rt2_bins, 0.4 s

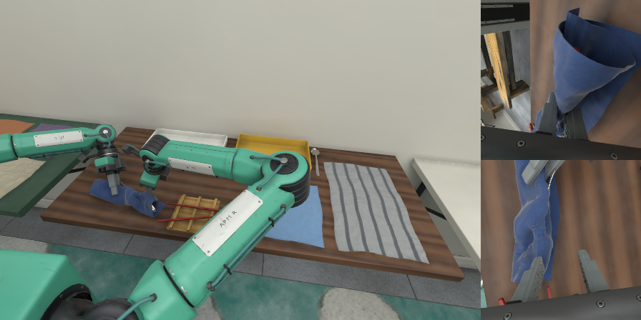R 556 -97 91, 27 34 -90, 96 -6 26, 46. L 555 44 38, -63 -31 -71, 76 -6 -65, 9. Base. Camera -41 -431 698, 78 4 -62, 8 -100 4

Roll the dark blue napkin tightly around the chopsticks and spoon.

0 139 115 125 131 165 128 149 124 128 125 124 75 128 239 128 128 128
